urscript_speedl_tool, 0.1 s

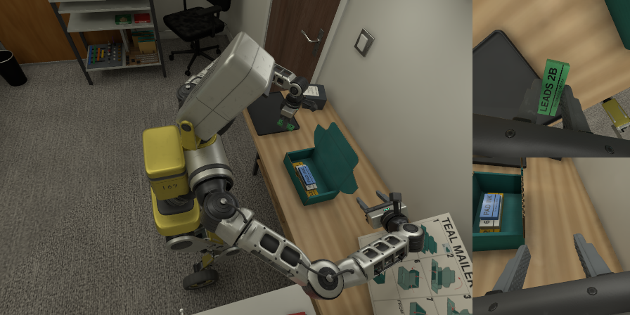R 517 767 407, -1 53 85, 91 -35 23, 60. L 282 824 794, 0 100 0, -53 0 -84, 26. Base. Camera 919, 6 81 59, 100 -7 0

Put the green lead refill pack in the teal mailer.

speedl(in_tool([0.000, 0.000, 0.000, 0.00, 0.00, 0.00]), a=5) # right
rq_move(117) # right
speedl(in_tool([0.111, 0.089, -0.005, 0.03, 0.00, 0.76]), a=5) # left
rq_move(218) # left
set_base([0.000, 0.000, 0.00])
